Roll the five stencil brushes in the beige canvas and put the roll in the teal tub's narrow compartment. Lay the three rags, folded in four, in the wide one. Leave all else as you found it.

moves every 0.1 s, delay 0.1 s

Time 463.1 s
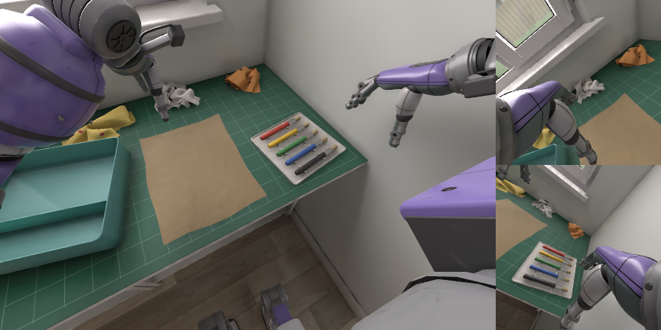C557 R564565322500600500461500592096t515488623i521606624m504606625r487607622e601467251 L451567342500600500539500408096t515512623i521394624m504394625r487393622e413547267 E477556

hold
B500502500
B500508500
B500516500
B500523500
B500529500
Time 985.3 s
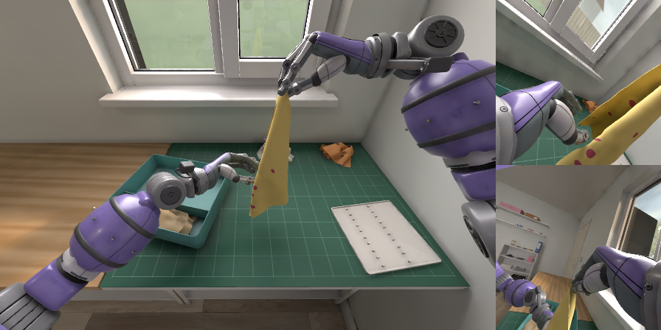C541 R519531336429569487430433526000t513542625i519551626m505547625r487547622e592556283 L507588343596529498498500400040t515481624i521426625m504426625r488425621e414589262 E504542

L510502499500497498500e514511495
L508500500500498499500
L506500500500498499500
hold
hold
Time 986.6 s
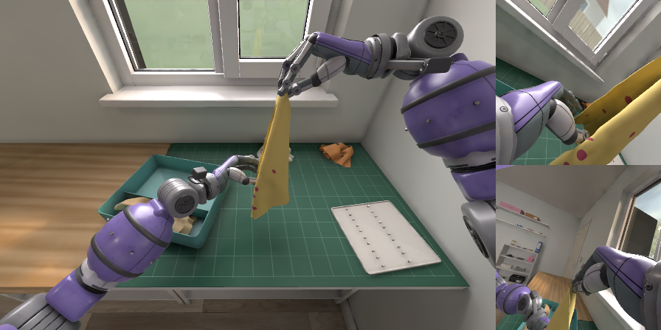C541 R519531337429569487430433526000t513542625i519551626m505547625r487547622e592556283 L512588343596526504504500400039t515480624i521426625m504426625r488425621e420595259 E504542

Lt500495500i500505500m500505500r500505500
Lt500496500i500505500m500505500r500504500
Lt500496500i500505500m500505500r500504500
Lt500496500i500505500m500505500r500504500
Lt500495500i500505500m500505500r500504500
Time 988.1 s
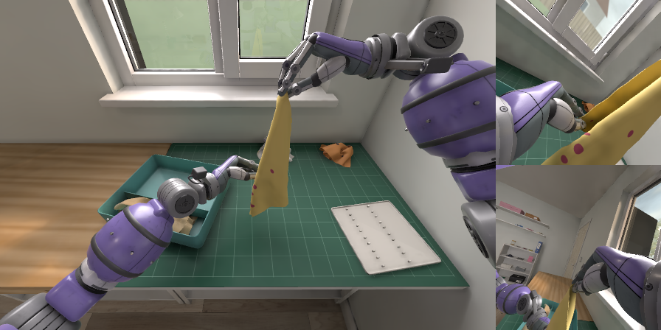C541 R519531337429569487430433526000t513542625i519551626m505547625r487547622e592556283 L512588343596526504504500400000t515462626i522448626m504450626r488446622e420594259 E504542

Lt501481493i498511496m501506497r500506500
Lt503468486i497518492m501510495
Lt505462480i497523489m501512493
hold
Lt505464481
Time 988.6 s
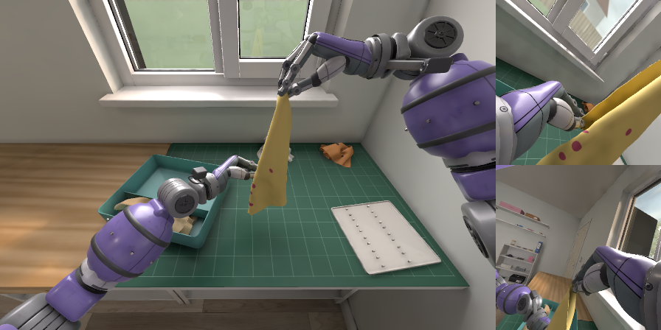C541 R519531337429569487430433526000t513542625i519551626m505547625r487547622e592556283 L512588343596526504504500400000t515458625i523450626m504453626r488453622e420594259 E504542

hold
hold
hold
hold
hold
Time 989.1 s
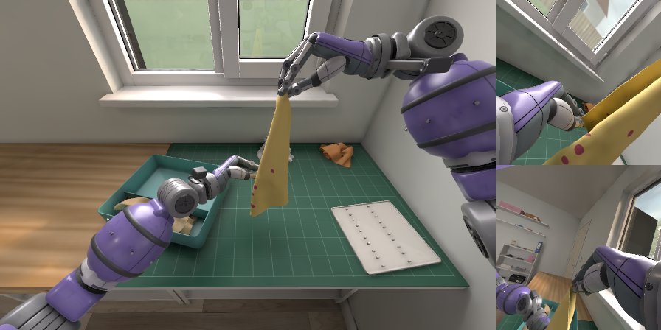C541 R519531337429569487430433526000t513542625i519551626m505547625r487547622e592556283 L512588343596526504504500400000t514457625i522450626m505452625r488453622e420594259 E504542

hold
hold
hold
hold
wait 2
R501502500499502500500 L498498500501500502500
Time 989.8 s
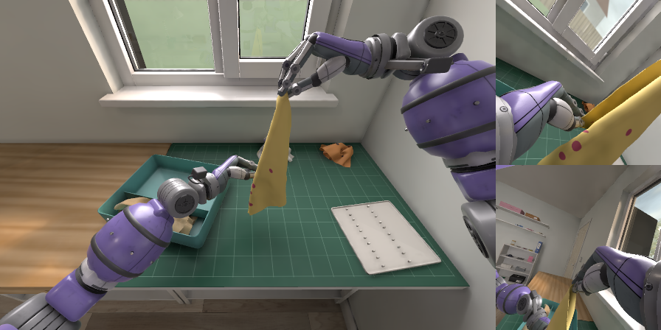C541 R519531337429569487430433526000t513542625i519551626m505547625r487547622e592556283 L512588343596526504504500400000t514457625i522450626m505452625r488453622e420594259 E504542

R503504499499505500500 L496495499502500504500
R506507499499508499500 L493491498504499506500
R508508499498510498500e517503485 L492489498505499508500
R509510499498511498500e519503483 L491488497505500509500
R509510499498511499500e518503482 L490487498505500510500
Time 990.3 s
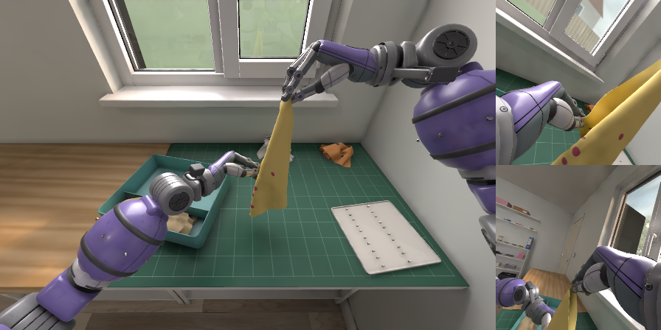C541 R521534336429570495433435536000t513542625i519551626m505547625r487547622e597558279 L509585342593535506504507400000t514457624i522450626m505452625r488453622e419594259 E504542

R508510499498511499500 L490489498505499509500
R508509499498511498500 L491487498506499509500
R508511499498511498500 L491488497505500509500
R508510499498512499500 L490488497505500510500
R508510499497512499500 L490489497505500510500
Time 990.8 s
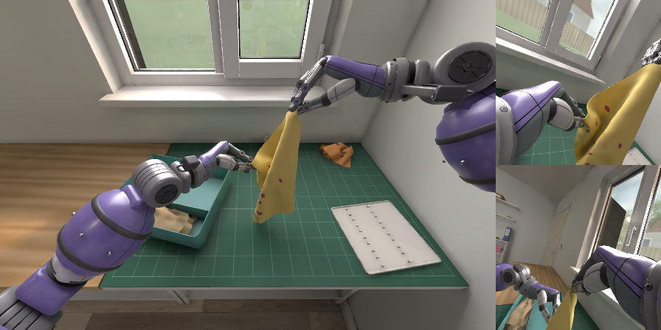C541 R526540336431572506440439552000t513542625i519551626m505547625r487547622e605559270 L503579341586550511503516401000t514457624i522450625m505451625r488453622e414590261 E504542

R508509499498511498500 L491488498506499509500
R508510499498511498500 L491488498506499509500
R508510499498511498500 L491488498505500509500
R508510499498511498500 L491488498505500509500
R508509500498511498500 L491488497505500510500
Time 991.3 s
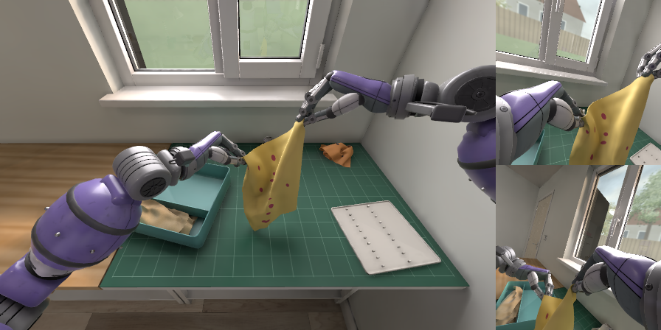C541 R530545336436575517451442565000t513542625i519551626m505547625r487547622e612558261 L498573340577562517501526403000t514457624i522450625m505451625r488453622e410585264 E504542

R508510500498512499500 L491489497506499510500
R508510499497512499500 L491488497506499509500
R508510499497511498500 L491488497505500509500
R508509499498511498500 L491488498505500510500
R508510500498512498500 L491489498505500510500
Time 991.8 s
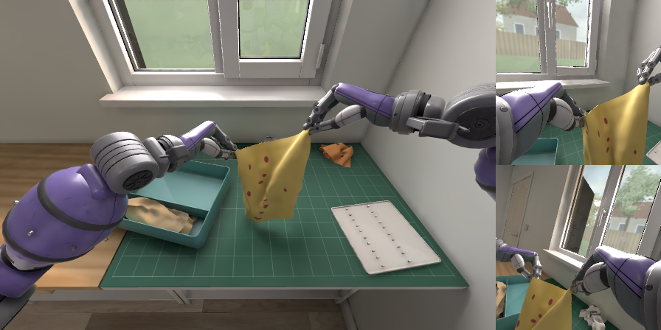C541 R535550337442577526464447577000t513542625i519551626m505547625r487547622e617556255 L493568339565572524496535406000t514457624i522450625m505451625r488453622e406580266 E504542

R507510500498511498500 L491489498505499509500
R507510500498511498500 L491489497506499509500
R508511499498512498500 L491489497506499510500
R508510499498512498500 L491489497505500509500
R507509499498511498500 L491489498505500509500
